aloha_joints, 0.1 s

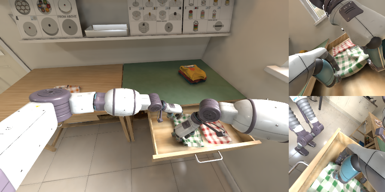R joints 75 78 -71 133 79 -58 -39, 426 -281 724, -1 -24 -97, 3 97 -24, 17, tips 21 40 153, 30 77 154, 6 77 154. L joints 104 16 -102 99 66 -26 4, 569 -284 720, 2 -24 -97, -6 97 -24, 16, tips 21 -40 153, 30 -77 154, 5 -77 154. Torso joints 372. Base. Head -9 46. Camera 235 -13 1323, 69 -10 -72, -15 -99 0
[1.811, 0.277, -1.787, 1.736, 1.146, -0.445, 0.076, 0.14, 0.021, -0.040, 0.153, 0.030, -0.077, 0.154, 0.005, -0.077, 0.154, 1.306, 1.369, -1.243, 2.313, 1.386, -1.005, -0.674, 0.14, 0.021, 0.040, 0.153, 0.030, 0.077, 0.154, 0.006, 0.077, 0.154, 0.372, 0.000, 0.000, 0.000, -0.150, 0.799]

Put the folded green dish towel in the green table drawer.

[1.834, 0.290, -1.784, 1.759, 1.171, -0.470, 0.077, 0.19, 0.021, -0.037, 0.154, 0.030, -0.078, 0.155, 0.006, -0.079, 0.154, 1.315, 1.371, -1.229, 2.330, 1.405, -1.006, -0.665, 0.20, 0.021, 0.037, 0.153, 0.030, 0.080, 0.154, 0.006, 0.080, 0.154, 0.372, 0.000, 0.000, 0.000, -0.152, 0.799]
